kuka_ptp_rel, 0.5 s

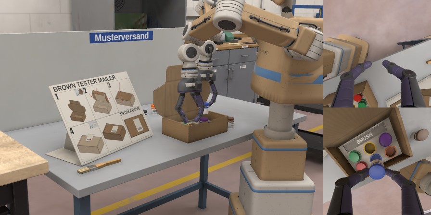R joints 118 -3 -118 107 -55 18 8, 317 -63 144, -2 0 -100, -98 -18 2, 33, tips 0 -26 145, 0 24 146. L joints 113 10 -122 92 -72 22 7, 399 202 151, -6 16 -99, 94 35 0, 25, tips 0 21 146, 0 -21 146. Torso joints 516. Base. Camera 549 1575 548, -3 -97 -25, -100 3 2

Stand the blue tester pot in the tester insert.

R: PTP_REL {A1 -5.51, A2 -1.95, A3 -3.46, A4 -2.46, A5 1.63, A6 -5.18, A7 -1.14}
R: GRIP(19.0)
L: GRIP(25.2)
